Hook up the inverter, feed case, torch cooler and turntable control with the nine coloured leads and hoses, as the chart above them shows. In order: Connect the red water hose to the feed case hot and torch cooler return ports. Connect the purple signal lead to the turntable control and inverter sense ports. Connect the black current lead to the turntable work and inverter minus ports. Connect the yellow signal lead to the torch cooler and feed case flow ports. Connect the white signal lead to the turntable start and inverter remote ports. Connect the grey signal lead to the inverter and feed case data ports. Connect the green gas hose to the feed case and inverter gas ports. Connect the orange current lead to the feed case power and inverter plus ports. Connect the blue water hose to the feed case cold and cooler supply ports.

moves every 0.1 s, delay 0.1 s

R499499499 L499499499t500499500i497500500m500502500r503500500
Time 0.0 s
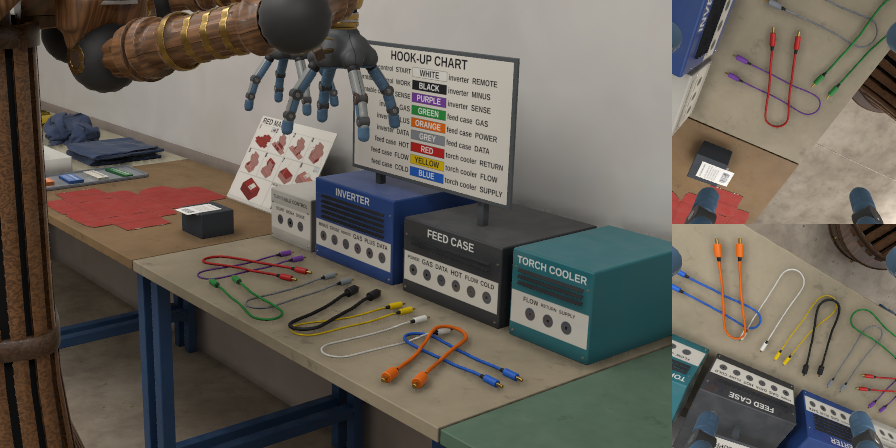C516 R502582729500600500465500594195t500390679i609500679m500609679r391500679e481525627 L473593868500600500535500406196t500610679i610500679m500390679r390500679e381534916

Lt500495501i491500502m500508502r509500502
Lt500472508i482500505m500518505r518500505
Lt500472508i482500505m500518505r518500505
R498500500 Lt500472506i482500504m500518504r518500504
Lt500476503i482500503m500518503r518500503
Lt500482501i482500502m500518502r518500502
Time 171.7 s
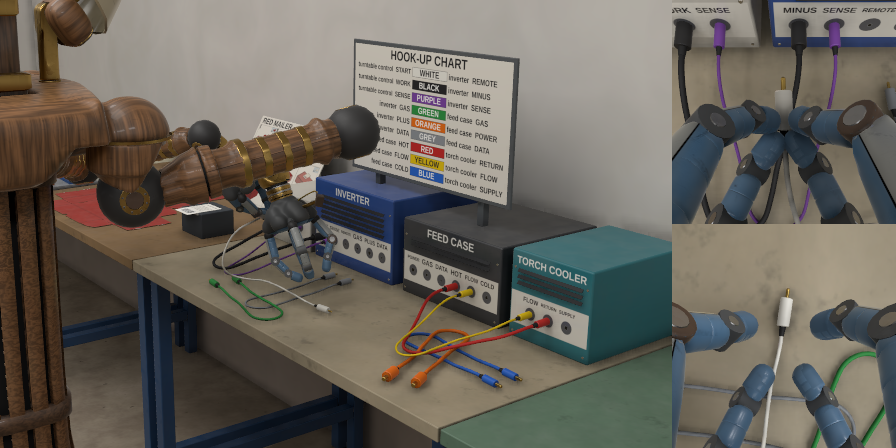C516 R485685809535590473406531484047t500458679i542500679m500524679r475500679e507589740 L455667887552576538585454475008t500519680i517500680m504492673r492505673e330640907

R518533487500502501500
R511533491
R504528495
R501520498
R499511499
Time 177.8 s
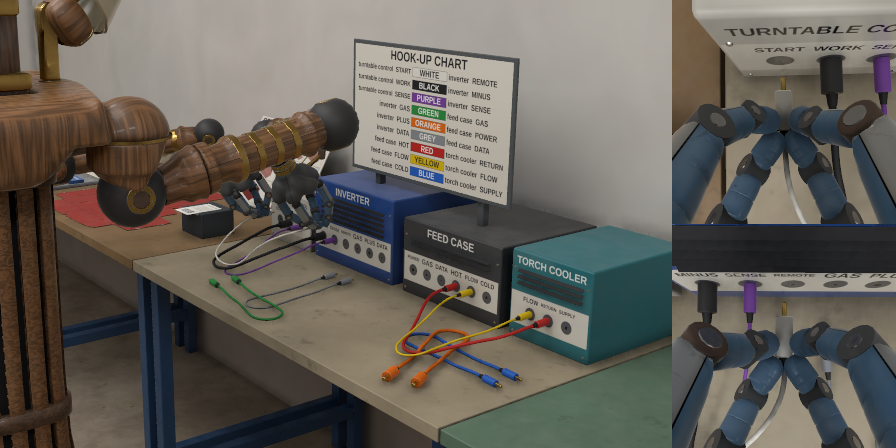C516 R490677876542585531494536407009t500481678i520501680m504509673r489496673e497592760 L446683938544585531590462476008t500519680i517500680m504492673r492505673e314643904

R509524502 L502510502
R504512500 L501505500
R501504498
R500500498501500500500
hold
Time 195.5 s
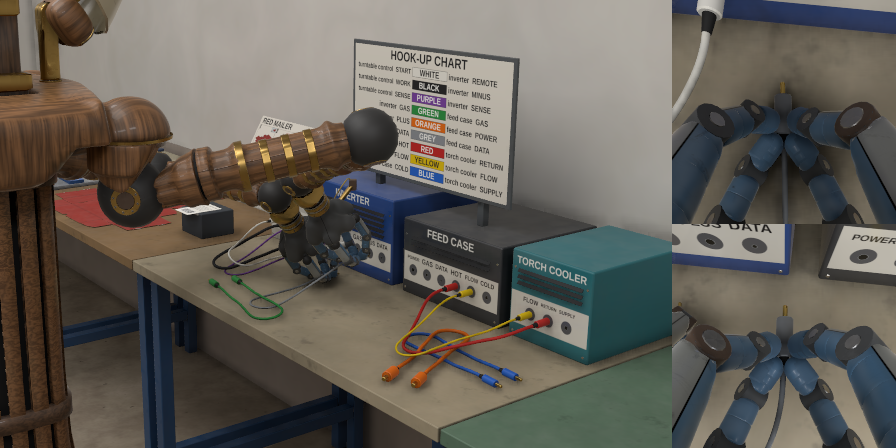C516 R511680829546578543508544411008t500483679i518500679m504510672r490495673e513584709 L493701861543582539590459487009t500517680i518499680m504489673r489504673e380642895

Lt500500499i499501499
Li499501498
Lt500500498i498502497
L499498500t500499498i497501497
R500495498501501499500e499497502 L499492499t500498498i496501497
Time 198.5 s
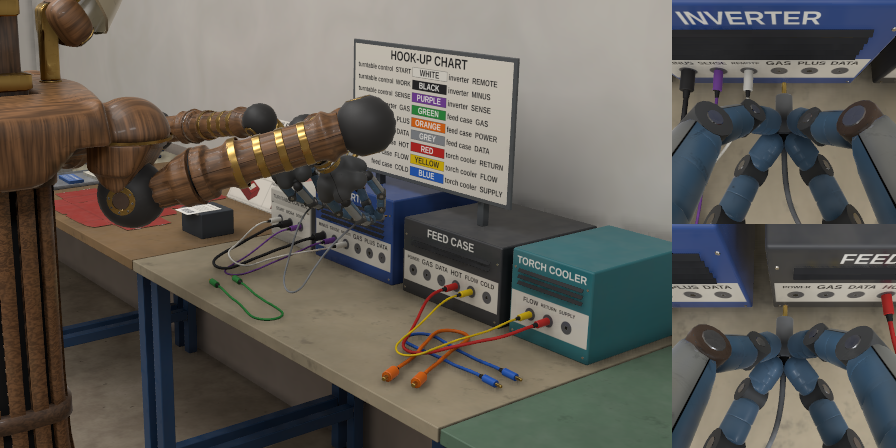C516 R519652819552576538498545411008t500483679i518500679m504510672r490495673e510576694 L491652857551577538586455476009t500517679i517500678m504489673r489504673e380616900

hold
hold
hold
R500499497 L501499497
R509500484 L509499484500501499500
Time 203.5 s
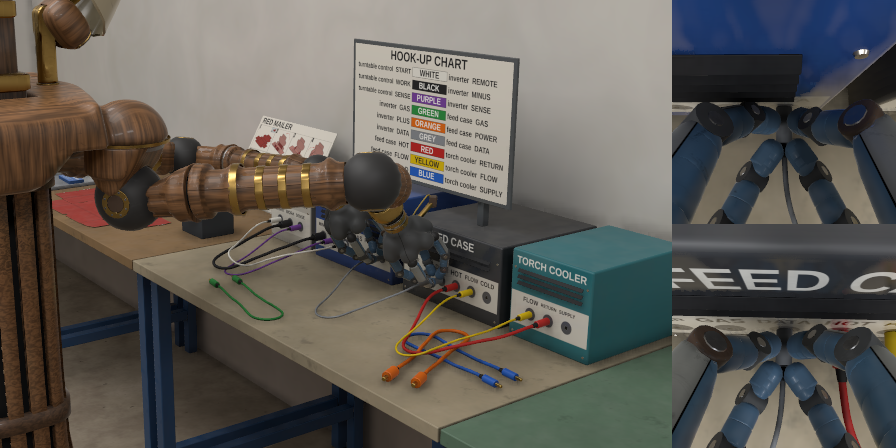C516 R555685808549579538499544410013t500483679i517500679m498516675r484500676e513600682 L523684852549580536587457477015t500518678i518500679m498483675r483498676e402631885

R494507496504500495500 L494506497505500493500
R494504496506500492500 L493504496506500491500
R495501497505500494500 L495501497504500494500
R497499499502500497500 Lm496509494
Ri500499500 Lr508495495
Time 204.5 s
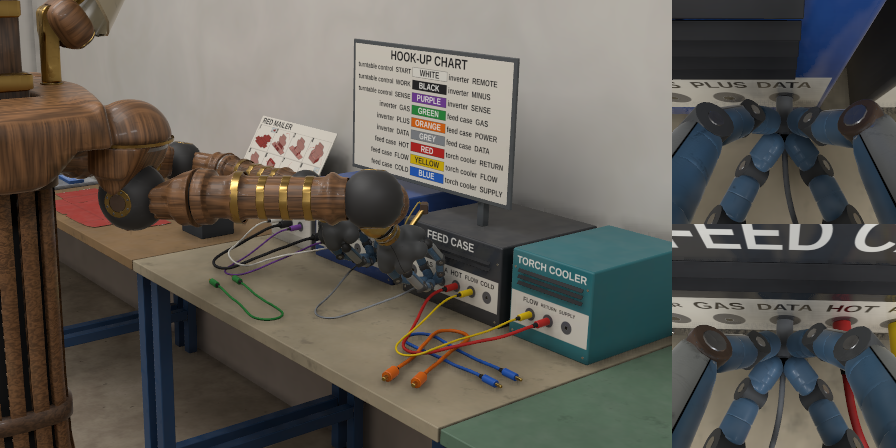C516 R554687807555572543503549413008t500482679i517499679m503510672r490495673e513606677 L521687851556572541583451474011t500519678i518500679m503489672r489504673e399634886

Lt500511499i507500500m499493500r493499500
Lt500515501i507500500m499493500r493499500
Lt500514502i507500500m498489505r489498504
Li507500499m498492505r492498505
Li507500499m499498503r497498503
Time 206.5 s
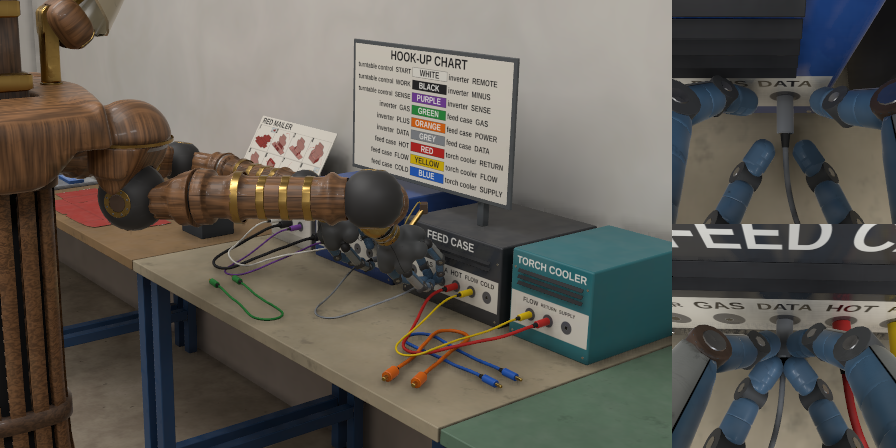C516 R554687807555572543503549413014t500478679i520499679m503512671r489495672e513606676 L521686851556572541583451474047t500542679i542500679m500475679r475500679e399634886

Rt500487500i507500500m499507500r493502500
Rt500485500i507500499m498511504r488503504 L499499500
Ri507500499m498508505r491503505
Ri507501500m498503504r496503504
Ri509501500m499500502r500502502
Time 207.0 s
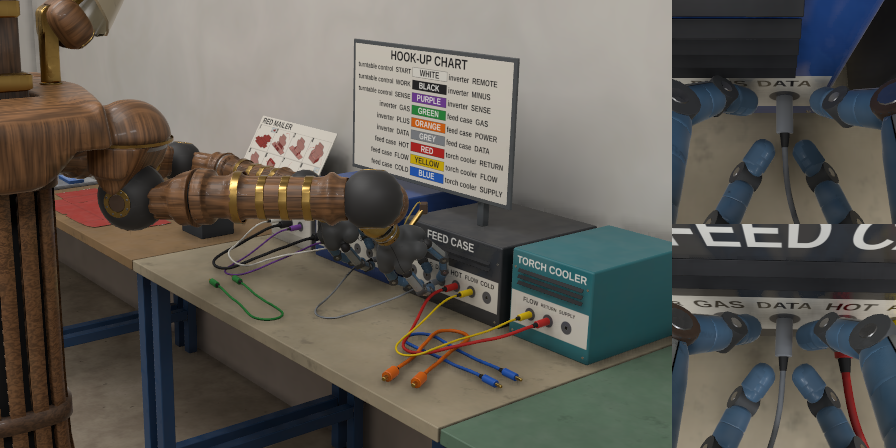C516 R554687807555572543503549413046t500459678i530499678m501525676r475498676e513606676 L521686851556572541583451474047t500542679i542500679m500475679r475500679e399634886

Ri510501500m499500502r500501502
Ri509500501
Ri506500501m500501502
Rm500500501
R498498500r501500500 L498498500
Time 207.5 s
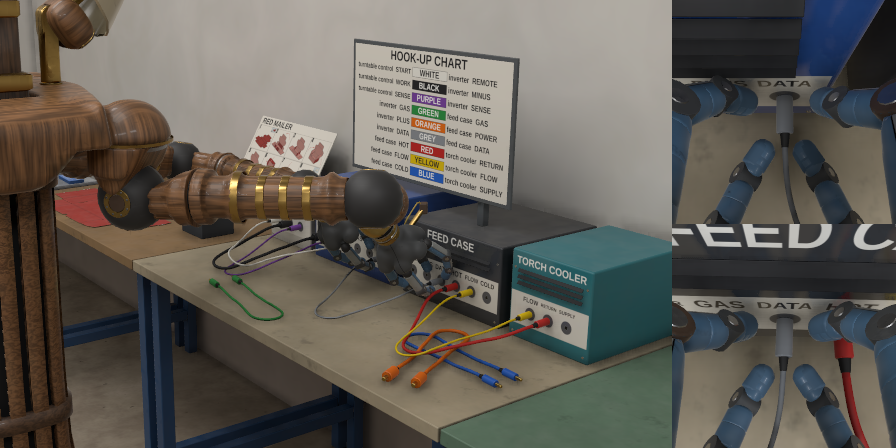C516 R554687807555572543503549413048t500458678i541500679m500525679r475500679e513606676 L521686851556572541583451474047t500542679i542500679m500475679r475500679e399634886

R496491499500501500500 L496491499501500500500
R493482499 L493482499
R485474501e500483504 L485475501
R477471503e500479506 L477472503
R467472507 L467473507
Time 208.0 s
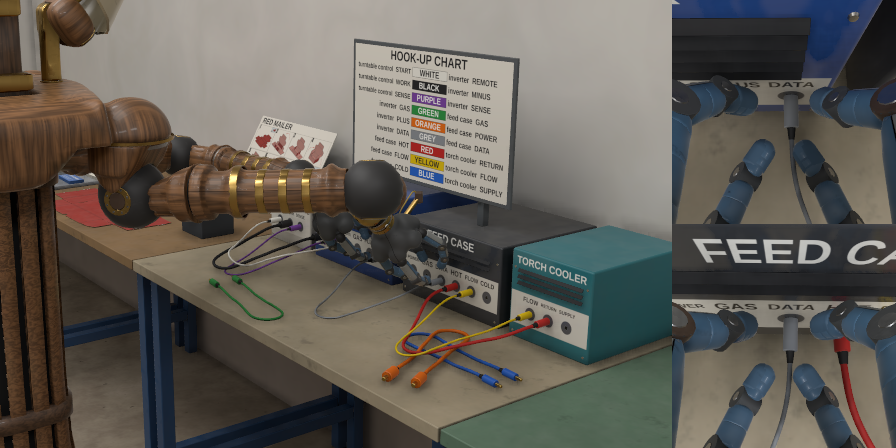C516 R548677807555572542503549413047t500458678i542500679m500525679r475500679e513598676 L515676851556572542583451473047t500542679i542500679m500475679r475500679e396628889

R460476510499501501500 L459478510499500501500
R456481513 L456482513
R454485515499501501500 L454487514499500502500
R452490516e503492532 L453490515
R452492516498501501500e503493537 L453493516499499502500
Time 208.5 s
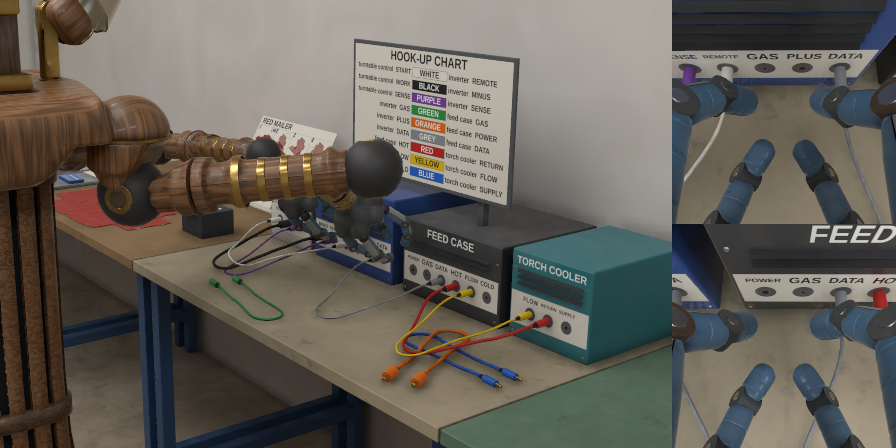C516 R524668814554573541501549413047t500458678i542500679m500525679r475500679e514593687 L492668858555573540583451473047t500542679i542500679m500475679r475500679e377625900

R455494515e503496535 L455495515
R461496514 L460497514
R476498508 L475499508
hold
R500500499500500501500
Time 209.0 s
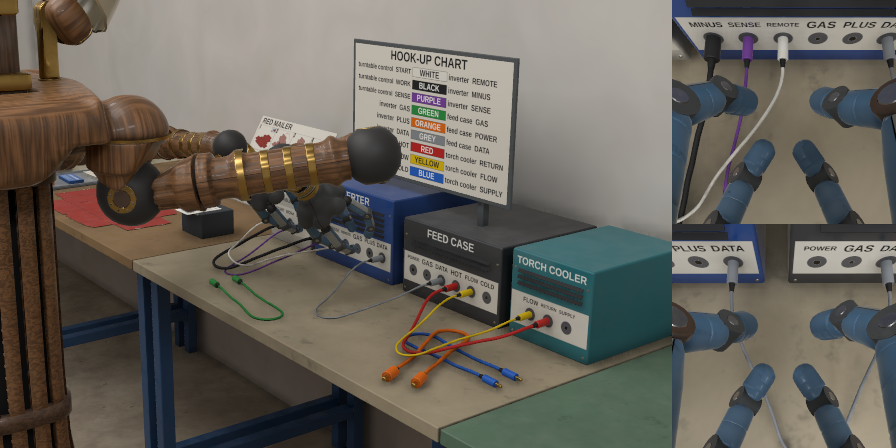C516 R508666819555574540500547412047t500458678i542500679m500525679r475500679e514591700 L476666864555574540584452474047t500542679i542500679m500475679r475500679e362625906

L501500498500500501500
L499499499
B498495500
B494486500
B489476500
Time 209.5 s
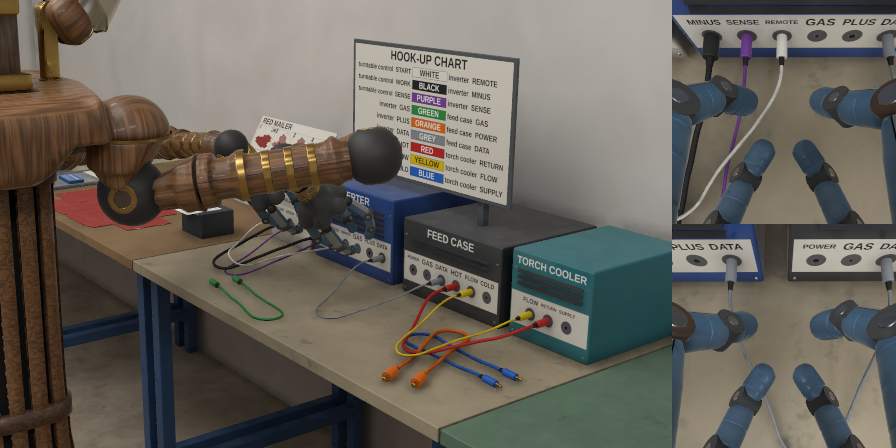C516 R509666818554574539500547412047t500458678i542500679m500525679r475500679e515591697 L476667862554574540584452475047t500542679i542500679m500475679r475500679e363624903

B484467499
B480459498
B477452499
B475446499
B473442499
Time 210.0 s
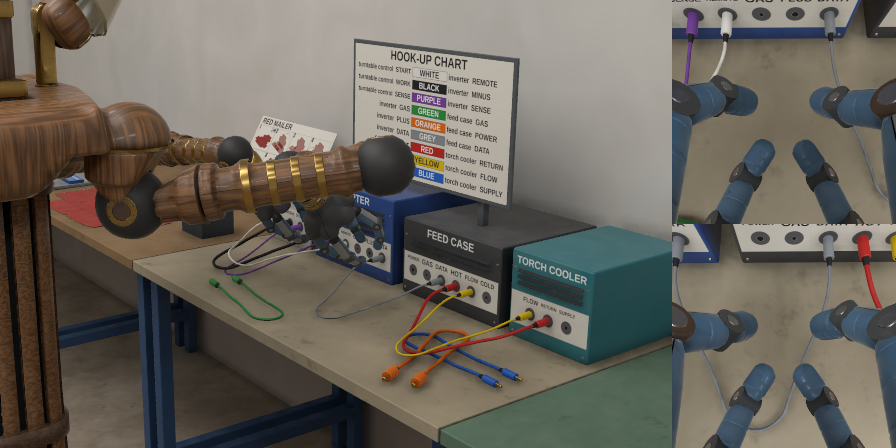C516 R514666791554574539499547412047t500458678i542500679m500525679r475500679e520591671 L482666835554574540584452474047t500542679i542500679m500475679r475500679e368624878

B472441499
B471440499
B472441498
B473444498
B475448499
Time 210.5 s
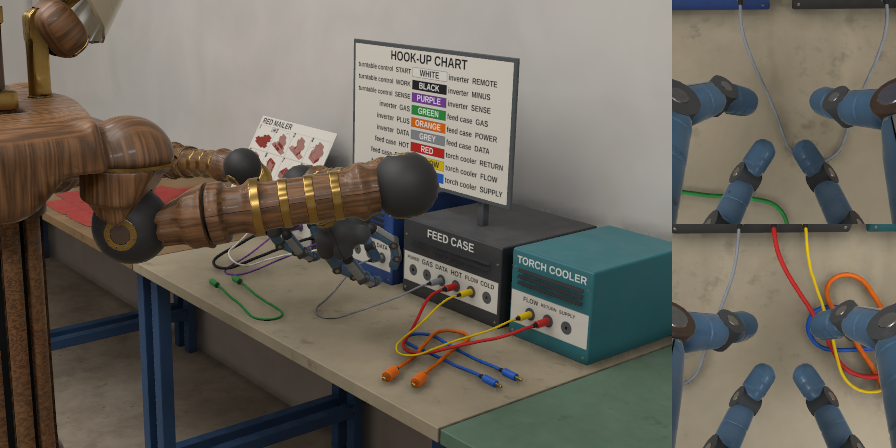C516 R522666755554574539499548412047t500458678i542500679m500525679r475500679e526591635 L489666799554574540584453474047t500542679i542500679m500475679r475500679e376624843

B478454499
B482461499
B486470499
B490479500
B495489500
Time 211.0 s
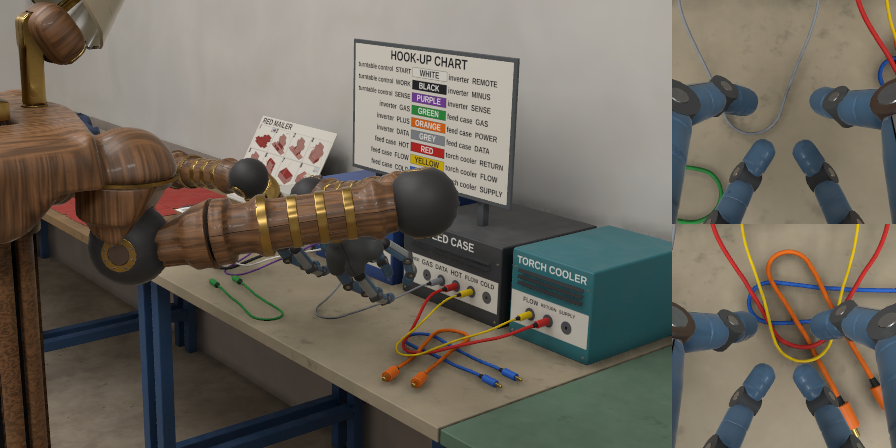C516 R526666733554574539498548412047t500458678i542500679m500525679r475500679e530592614 L493666777554574540584453473047t500542679i542500679m500475679r475500679e380625821

hold
hold
hold
hold
hold
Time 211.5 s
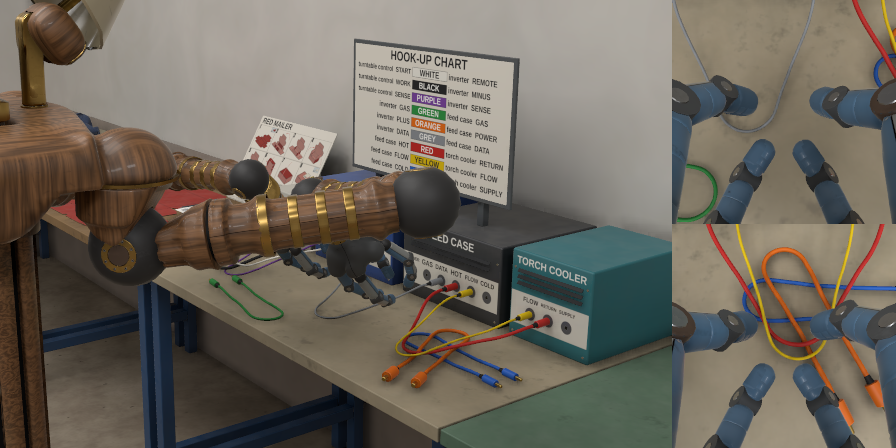C516 R526666733554574539498547412047t500458678i542500679m500525679r475500679e530592613 L493667777554574539584452473047t500542679i542500679m500475679r475500679e380624821

R492499509500496500500 L492499503500498500500
R484500520500492500500 L485500508499495501500
R479501526500490500500 L481500510499494501500
R477501528499489501500 L479500511499494501500
R474500532499486501500 L474500513499492502500
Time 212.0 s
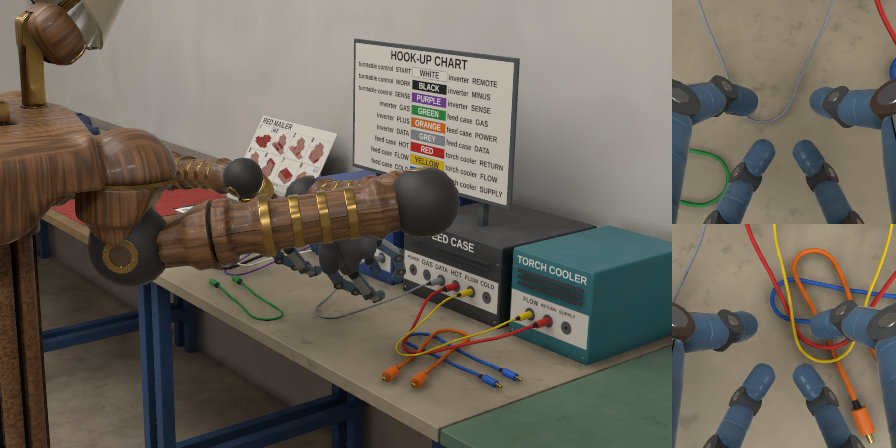C516 R518667743548575546511547412047t500458678i542500679m500525679r475500679e530593621 L486667781550575542586453481047t500542679i542500679m500475679r475500679e375625822

R472500537500485501500e498502527 L468500516498490502500
R470501539500484501500 L465500518498489502500e476485506
R470501540500484500500 L463501519498488502500e474478507
R470501539500484500500 L463500518498488502500e475480505
R471501540500484501500 L463501517498489503500e475476504
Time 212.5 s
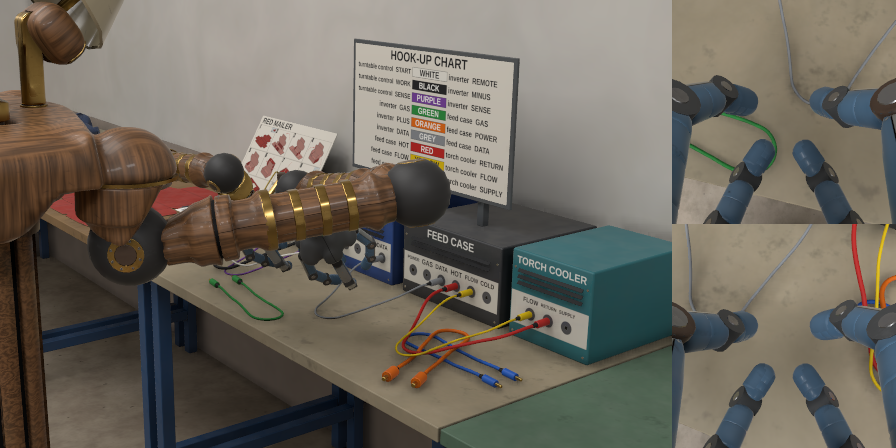C516 R502668766533576556535545418047t500458678i542500679m500525679r475500679e528593637 L467668792539578549589455501047t500542679i542500679m500475679r475500679e361619825

R471501541500484501500 L464500517498489503500e474481503
R470501541500483501500 L464500516498488502500e474481502
R470502542500483501500 L465501516497488502500e474476500
R470502542500484501500 L465501516497488502500
R469502542500484501500 L466500515497489502500
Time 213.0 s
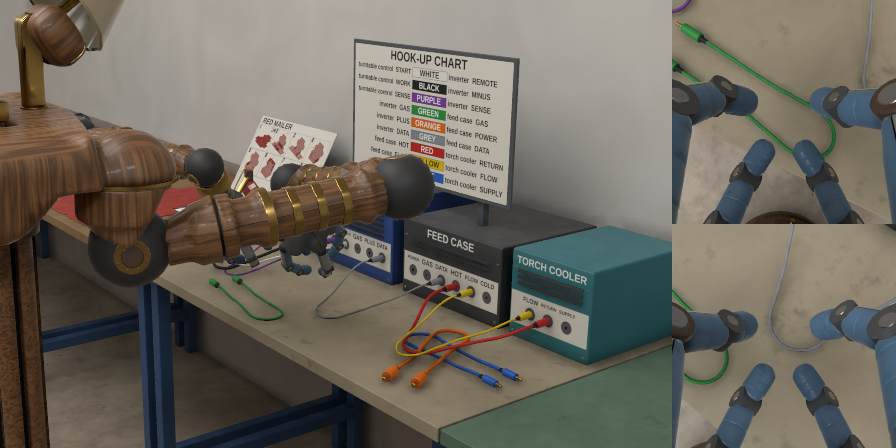C516 R485669789514578562558544431047t500458678i542500679m500525679r475500679e523595655 L447669802525582552588459522047t500542679i542500679m500475679r475500679e345608826

R468502542500484500500 L467501515498489502500e474487498
R468503543500484500500 L468501515498488502500e477478497
R467503542500484500500 L469501515497488501500e474485496
R467504542500485501500 L469501516497489501500e472497495
R467505542500485501500 L468502516498489501500
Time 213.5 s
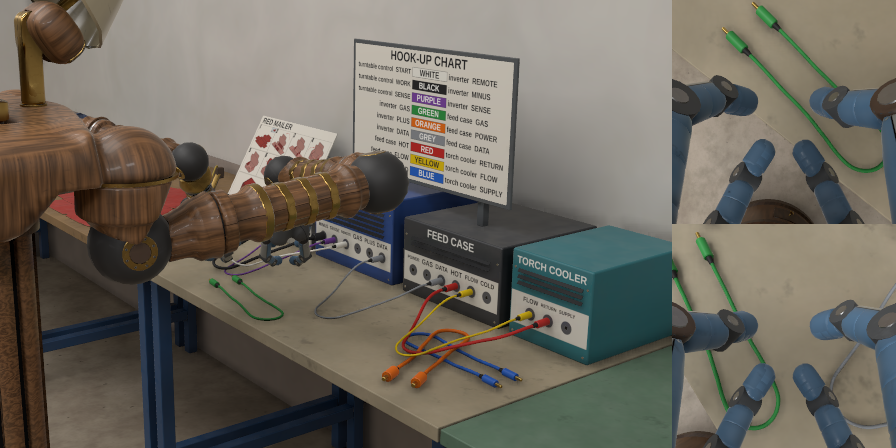C516 R467672814495579561575543450047t500458678i542500679m500525679r475500679e513599677 L429670811513585552582462542047t500542679i542500679m500475679r475500679e329602824

R467506541500484500500 L469501517498488501500
R467507540500484500500 L469502517497488501500
R467508540500485500500 L469503517497489501500
R469511539500486500500 L469503517498489500500
R474516533501488500500 L473504514498491500500
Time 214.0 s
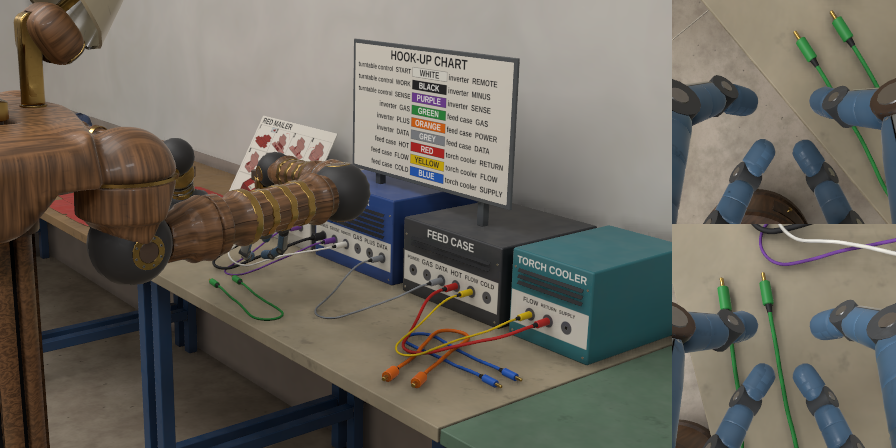C516 R449677837478580555586543473047t500458678i542500679m500525679r475500679e496610698 L411672821501587549571465561047t500542679i542500679m500475679r475500679e312603819

R480518524501491500500 L479505511498493500500
R490512512501495499500 L489503505
L497500500500498501500
R501499498501500500500 L500498498501499501500
hold
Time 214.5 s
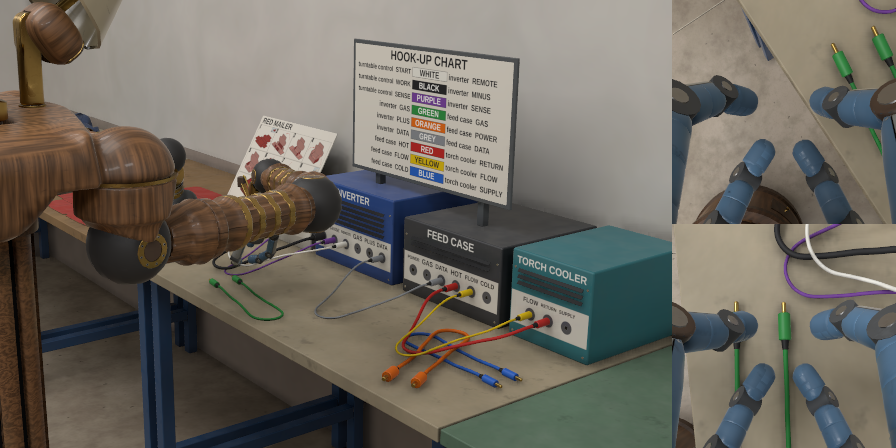C516 R443682844473580554589542482047t500458678i542500679m500525679r475500679e488616704 L406674824497588547567467566047t500542679i542500679m500475679r475500679e307604818

hold
hold
hold
R500498497 L500499498
L501499498
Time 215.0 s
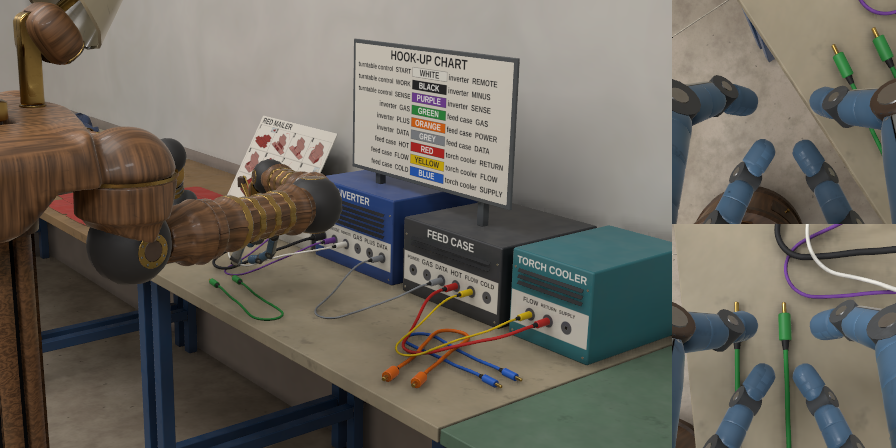C516 R443682843473580554589543482047t500458678i542500679m500525679r475500679e488616704 L405674825497588547567466566047t500542679i542500679m500475679r475500679e307604818

L501499498
hold
hold
R495512509500499500500
R491525518500497500500
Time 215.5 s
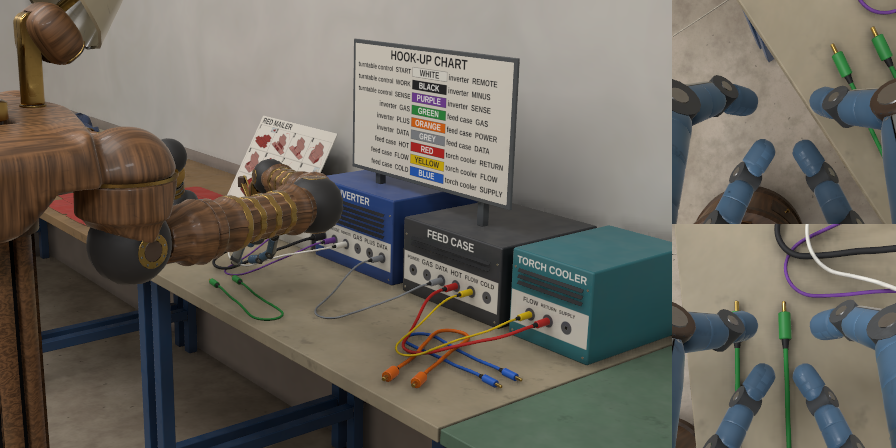C516 R443684845472580554589543482047t500458678i542500679m500525679r475500679e486617706 L406674824497588547567466566047t500542679i542500679m500475679r475500679e308604818

R491534517
R495534510500499500500
R498528503
R499520499
R499510498
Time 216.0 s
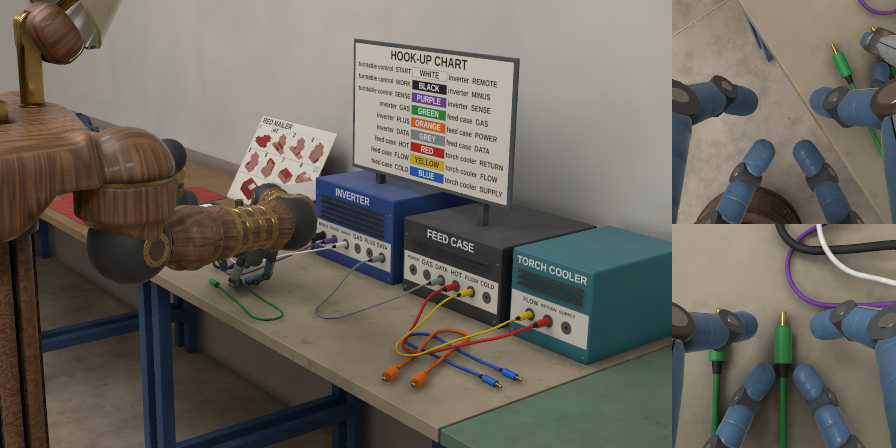C516 R440699851471580552589543484045t500458678i542500679m501522678r477499678e476627711 L406674824497588547567466566047t500542679i542500679m500475679r475500679e308604818

Rm498503502r497502502
Rm495507504r494505504
Rm492510505r491507505
Rt500510500i493500501m494493499r507506499
Rt500509503m496485492r515504492
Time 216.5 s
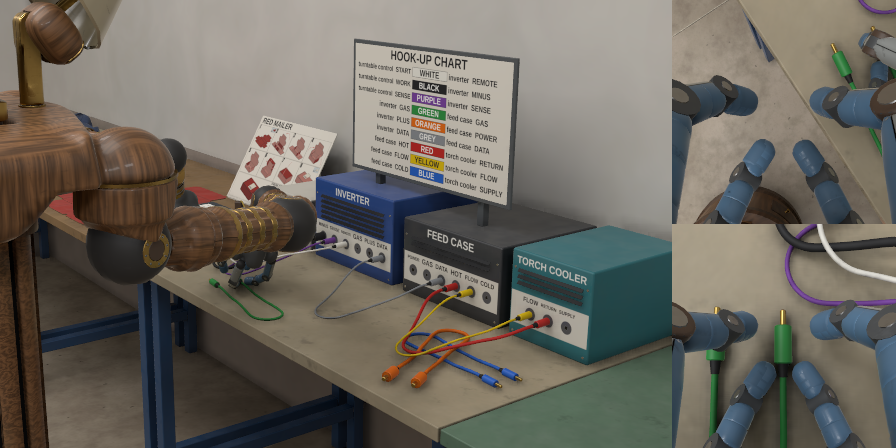C516 R440699851471580553589543484043t500459678i541500679m501522678r478499678e476627711 L406674824497588547567466566047t500542679i542500679m500475679r475500679e308604818

Rt500510502i493500501
R500503498501500500500t500513500i493500501m497494496r507503496
R500500498i492500500m494497498
Ri491500499m494498499
R499499498i490500498m495497498r505505497
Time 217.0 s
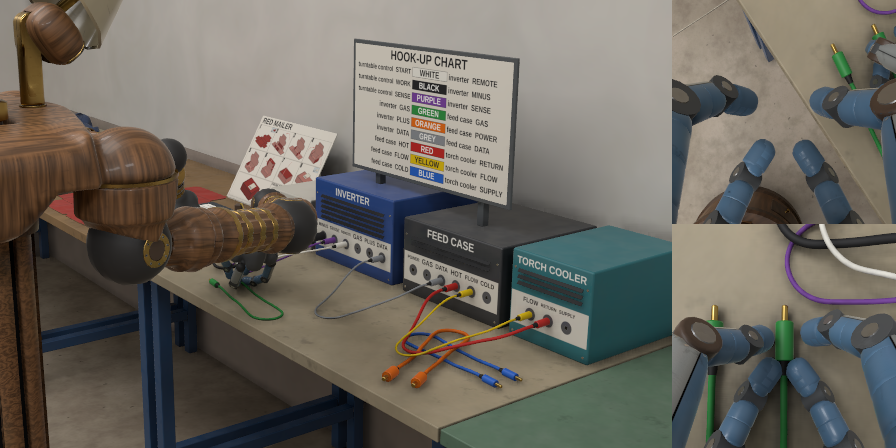C516 R440701851471580553589543485018t500477679i529500680m502514674r486498674e476628711 L406674824497588547567466566047t500542679i542500679m500475679r475500679e308604818

hold
hold
hold
Rt500503500i497500500m497488494r513502493
hold
Rr513503493
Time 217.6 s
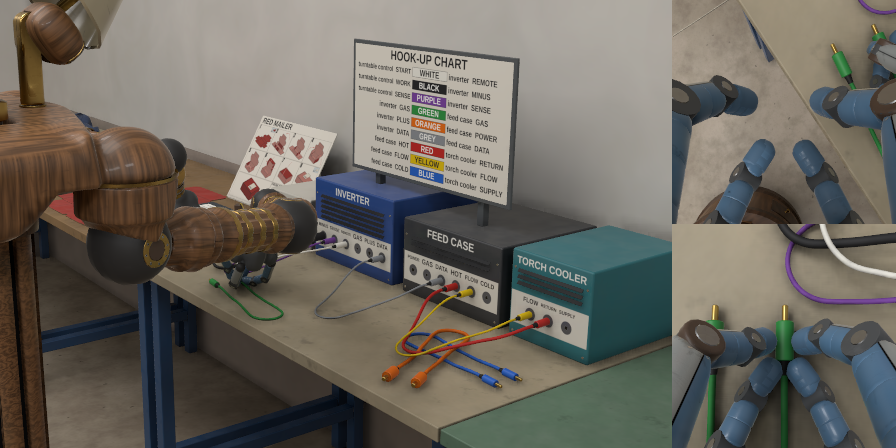C516 R440701850471580553589543485013t500479679i521500679m505512673r489496673e476628711 L406674824497588547567466566047t500542679i542500679m500475679r475500679e308604818

Rm494492496r509506495
hold
Ri498499499
hold
hold
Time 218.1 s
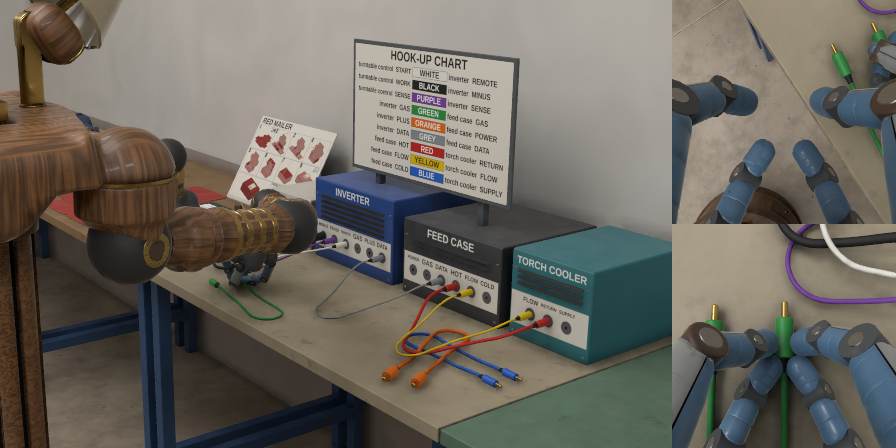C516 R440701850471580553589543485012t500480679i520500679m505512674r489496674e476628711 L406674824497588547567466566047t500542679i542500679m500475679r475500679e308604818

hold
R501492498 L505499501500498500500e508496503
R502485497 L511500504500496500500e515490506
R504479497500501500500 L516500506500495500500e523484507
R508475498500502500500 L519500508500493500500e527489508
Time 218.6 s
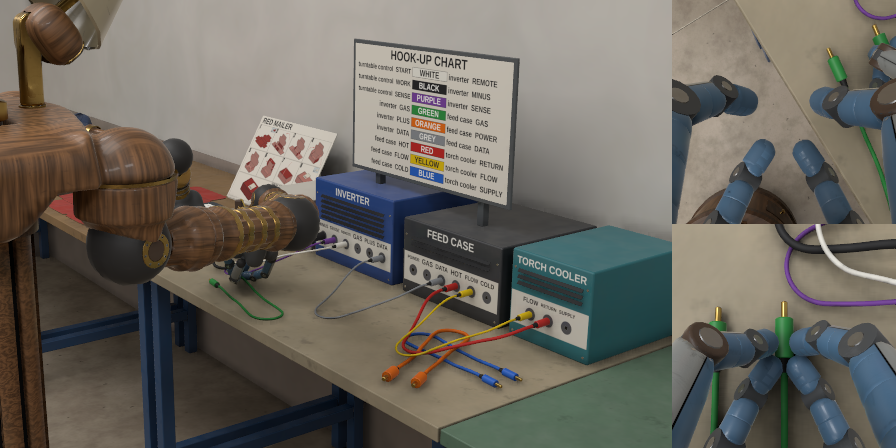C516 R441696850471580553589543484012t500480679i520500679m505512674r489496674e478625710 L410674826495588547564467569047t500542679i542500679m500475679r475500679e314600820

R516471500501504501500 L523501512500491500500e532502510
R524470502502506501500 L528504514500489500500e538506511
R530472506503508501500 L532508515500488500500e546492509
R534479507503509502500 L532511514501488500500e546490507
R534484507504509502500 L525513511501491499500
